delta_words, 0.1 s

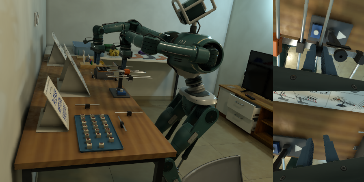R -233 327 1606, 0 100 2, -62 -1 78, 23. L -47 326 1484, -1 100 0, -28 0 96, 13. Base. Camera 509, 3 30 95, 99 -11 0

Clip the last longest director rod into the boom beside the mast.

R left 1 tipaway 0 L down 2 tipaway 0 close 12 B500500500
